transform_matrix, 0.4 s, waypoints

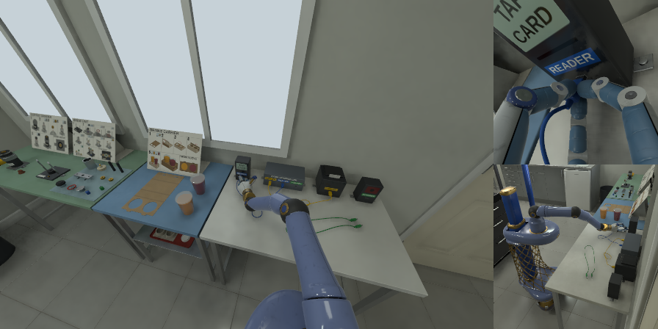R 785 361 48, 89 43 -18, 0 -39 -92, 5, tips 0 -8 146, 8 6 144, -10 10 145. Base. Camera 24 169 780, 77 16 -62, 20 -98 0
matrix: 0.463 0.001 0.887 0.785 -0.815 -0.394 0.426 0.361 0.350 -0.919 -0.181 0.048; gripper: 0.005; thumb: 0.000 -0.008 0.146; index: 0.008 0.006 0.144; middle: -0.010 0.010 0.145
base: 0.000 0.000 0.000

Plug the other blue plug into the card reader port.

matrix: 0.463 0.004 0.886 0.790 -0.823 -0.369 0.431 0.361 0.329 -0.929 -0.168 0.046; gripper: 0.000; thumb: 0.000 0.009 0.136; index: -0.001 0.001 0.139; middle: 0.006 -0.007 0.132
